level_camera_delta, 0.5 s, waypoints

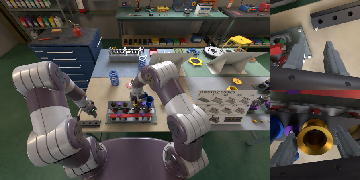R 16 683 412, 0 100 0, -96 0 -28, 74. L -295 671 309, 0 100 0, -91 0 41, 38. Base. Head 0 52. Camera 1607, 0 79 61, 100 0 0

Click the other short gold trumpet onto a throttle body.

R501429501500501500500 L500500501 B500500500 E501500
